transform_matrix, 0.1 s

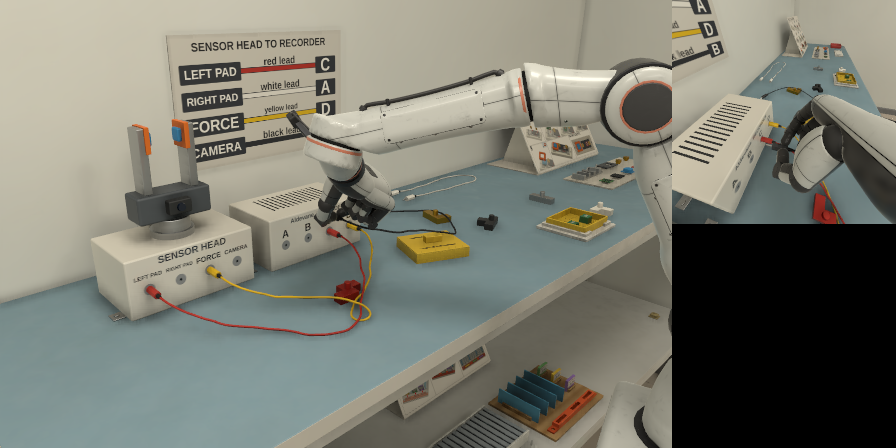R 715 -16 104, 52 -16 -84, -29 -96 0, 0, tips 24 51 154, 27 79 156, 9 64 89, -15 61 80, -31 59 73. Base. Camera 145 871 488, 51 -79 -35, -84 -54 -1
matrix: 0.803 -0.288 0.522 0.715 -0.239 -0.958 -0.161 -0.016 0.547 0.004 -0.837 0.104; gripper: 0.000; thumb: 0.024 0.051 0.154; index: 0.027 0.079 0.156; middle: 0.009 0.064 0.089; ring: -0.015 0.061 0.080; little: -0.031 0.059 0.073
base: 0.000 0.000 0.000

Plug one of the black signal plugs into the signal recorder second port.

matrix: 0.799 -0.337 0.498 0.716 -0.285 -0.941 -0.180 -0.005 0.530 0.001 -0.848 0.069; thumb: 0.026 0.059 0.151; index: 0.028 0.071 0.152; ring: -0.014 0.061 0.080
